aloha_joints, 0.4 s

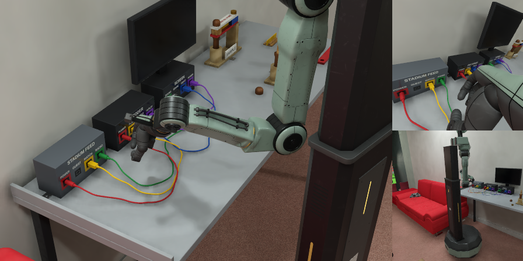R joints -65 -4 123 -42 -102 95, 380 310 155, 24 32 -92, 79 -61 0, 11, tips 22 35 129, 23 78 130, 8 52 89, -13 48 79. Torso joints 720. Base. Camera -642 1056 1073, 60 -58 -56, -70 -72 0
[-1.141, -0.064, 2.141, -0.734, -1.775, 1.664, 0.10, 0.022, 0.035, 0.129, 0.023, 0.078, 0.130, 0.008, 0.052, 0.089, -0.013, 0.048, 0.079, 0.720, 0.000, 0.000, 0.000]

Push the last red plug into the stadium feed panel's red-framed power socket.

[-1.141, -0.110, 2.178, -0.718, -1.743, 1.640, 0.10, 0.022, 0.035, 0.129, 0.023, 0.078, 0.130, 0.007, 0.052, 0.089, -0.013, 0.049, 0.079, 0.720, 0.000, 0.000, 0.000]
